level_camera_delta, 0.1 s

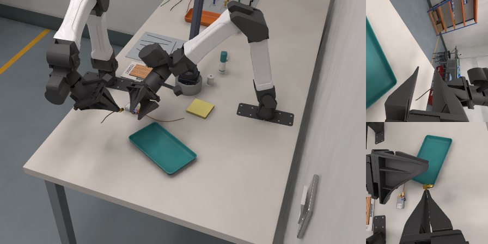R -165 887 1002, 62 78 -4, -24 15 -96, 3. L -102 886 985, -56 39 -73, -62 -78 6, 34. Camera 1028, 3 68 73, 100 -4 0

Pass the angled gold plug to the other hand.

R498492487504510494497 L482501510493503496500
